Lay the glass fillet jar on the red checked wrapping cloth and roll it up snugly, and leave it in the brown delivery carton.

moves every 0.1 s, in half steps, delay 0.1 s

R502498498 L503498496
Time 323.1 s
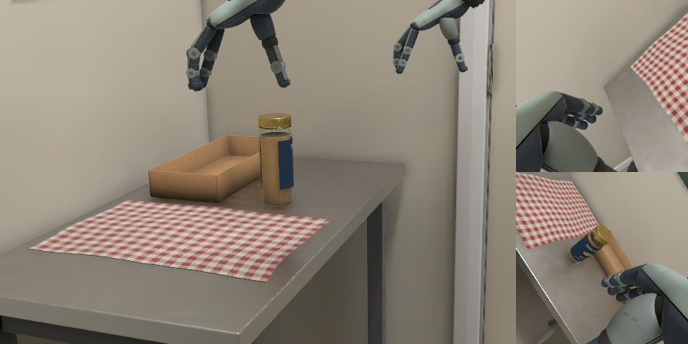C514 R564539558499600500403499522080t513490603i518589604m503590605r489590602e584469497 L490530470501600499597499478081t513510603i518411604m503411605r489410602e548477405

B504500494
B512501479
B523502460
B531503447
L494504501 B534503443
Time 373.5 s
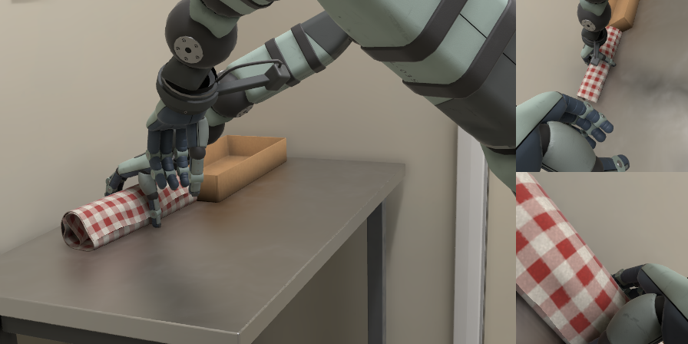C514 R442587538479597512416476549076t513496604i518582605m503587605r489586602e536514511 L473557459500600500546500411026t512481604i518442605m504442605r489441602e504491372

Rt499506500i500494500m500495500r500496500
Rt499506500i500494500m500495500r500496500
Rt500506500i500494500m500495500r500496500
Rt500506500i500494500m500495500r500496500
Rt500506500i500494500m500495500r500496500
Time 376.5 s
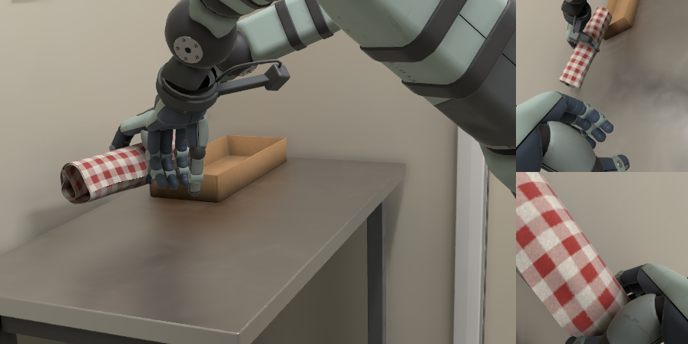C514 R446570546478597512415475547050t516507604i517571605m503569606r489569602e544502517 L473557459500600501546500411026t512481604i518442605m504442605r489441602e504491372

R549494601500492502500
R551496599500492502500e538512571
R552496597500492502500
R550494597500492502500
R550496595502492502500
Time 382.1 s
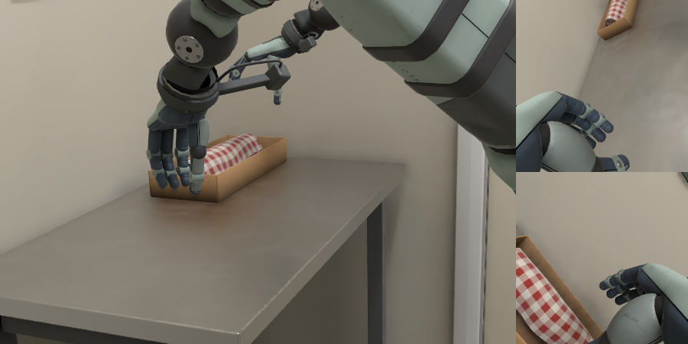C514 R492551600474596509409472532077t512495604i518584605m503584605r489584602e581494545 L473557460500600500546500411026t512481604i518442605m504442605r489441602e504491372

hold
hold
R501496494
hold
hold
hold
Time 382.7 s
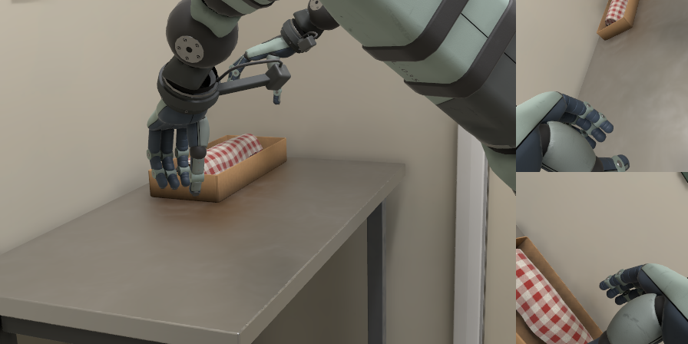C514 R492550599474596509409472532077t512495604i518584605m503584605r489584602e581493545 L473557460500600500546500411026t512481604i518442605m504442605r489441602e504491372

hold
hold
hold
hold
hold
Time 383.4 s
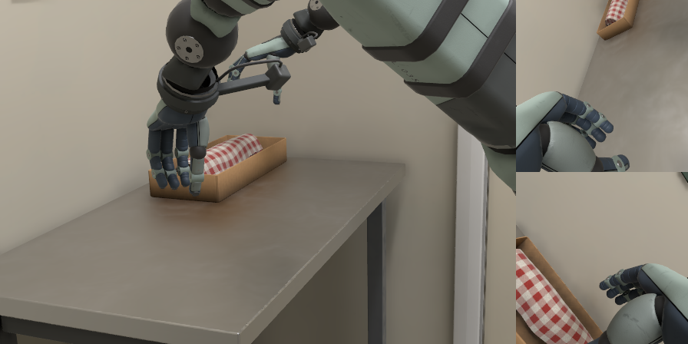C514 R492550599474596509409472532077t512495604i518584605m503584605r489584602e581493545 L473557460500600500546500411026t512481604i518442605m504442605r489441602e504491372

done
